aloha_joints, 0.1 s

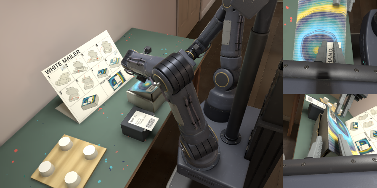R joints 19 9 -17 134 61 76 -6, 323 -152 115, 29 93 -21, 82 -13 56, 36. L joints -39 19 -14 104 24 58 95, 370 -32 145, -8 -56 -82, -99 15 0, 14. Torso joints 357. Base. Camera -66 727 872, 41 -61 -68, -87 -49 -9
[-0.684, 0.330, -0.252, 1.821, 0.410, 1.007, 1.663, 0.12, 0.329, 0.159, -0.302, 2.340, 1.060, 1.335, -0.107, 0.32, 0.357, 0.000, 0.000, 0.000]

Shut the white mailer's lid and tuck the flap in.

[-0.702, 0.346, -0.285, 1.842, 0.437, 0.982, 1.625, 0.12, 0.349, 0.187, -0.308, 2.361, 1.073, 1.329, -0.228, 0.30, 0.357, 0.000, 0.000, 0.000]
